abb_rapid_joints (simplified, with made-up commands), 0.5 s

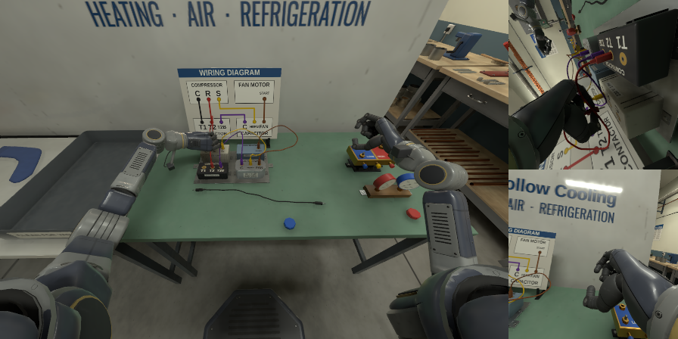R joints 82 45 -59 105 71 -42 10, 557 -334 237, 65 47 -60, 75 -25 62, 17, tips 17 25 106, 17 70 108, 6 43 74, -10 40 66, -22 39 59. L joints 34 59 -53 51 108 -61 -148, 704 156 101, 84 -33 -43, 37 93 1, 1, tips 17 -34 106, 19 -56 108, 6 -44 65, -10 -42 58, -21 -41 52. Torso joints 530. Base. Camera 112 -2 570, 67 -2 -74, -2 -100 0
T_ROB_R: MoveAbsJ [81.9,45.1,-58.8,105.3,70.6,-41.7,10.1], v10, fine, tool0;
T_ROB_R: g_MoveTo 16.7;
T_ROB_R: Set_thumb [17.0,24.8,106.2];
T_ROB_R: Set_index [17.3,69.6,107.7];
T_ROB_R: Set_middle [5.9,43.3,74.0];
T_ROB_R: Set_ring [-9.6,40.1,65.9];
T_ROB_R: Set_little [-21.5,39.1,59.3];
T_ROB_L: MoveAbsJ [33.9,59.3,-52.8,50.6,107.7,-61.4,-147.6], v10, fine, tool0;
T_ROB_L: g_MoveTo 1.0;
T_ROB_L: Set_thumb [17.3,-34.0,106.4];
T_ROB_L: Set_index [18.9,-56.1,108.2];
T_ROB_L: Set_middle [6.5,-43.9,65.2];
T_ROB_L: Set_ring [-9.9,-41.9,58.2];
T_ROB_L: Set_little [-21.3,-40.7,52.4];
Set_torso [530.2];
Set_base [0.0,0.0,0.0];

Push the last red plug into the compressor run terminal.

T_ROB_R: Set_thumb [16.9,24.9,106.5];
T_ROB_R: Set_index [17.3,69.3,107.1];
T_ROB_R: Set_middle [5.8,43.4,73.6];
T_ROB_R: Set_ring [-9.6,40.5,65.6];
T_ROB_R: Set_little [-21.4,39.1,59.3];
T_ROB_L: MoveAbsJ [33.7,57.8,-52.0,50.0,108.2,-60.9,-148.8], v20, fine, tool0;
T_ROB_L: g_MoveTo 0.4;
T_ROB_L: Set_thumb [17.4,-37.4,105.1];
T_ROB_L: Set_index [19.6,-51.7,105.9];
T_ROB_L: Set_middle [6.5,-43.9,65.3];
T_ROB_L: Set_ring [-10.0,-42.0,58.3];
T_ROB_L: Set_little [-20.9,-40.8,52.4];
Set_base [0.0,-0.1,0.0];
